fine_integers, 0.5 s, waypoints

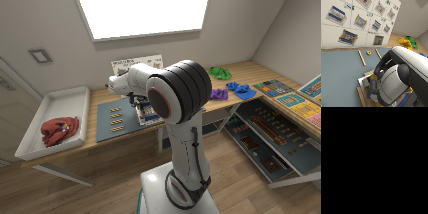R 613 88 83, 1 1 -100, 65 -76 0, 7, tips 25 46 154, 25 85 157, 9 64 89, -14 60 80, -31 59 73. Base. Camera 16 130 669, 64 -23 -74, -34 -94 0
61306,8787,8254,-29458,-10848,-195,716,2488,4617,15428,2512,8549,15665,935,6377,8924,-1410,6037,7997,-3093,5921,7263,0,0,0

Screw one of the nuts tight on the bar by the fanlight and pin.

61145,9090,8157,-31073,4963,-58,0,2465,5399,15235,2618,7811,15356,936,6293,8975,-1510,6137,7897,-3021,5864,7255,23,8,2
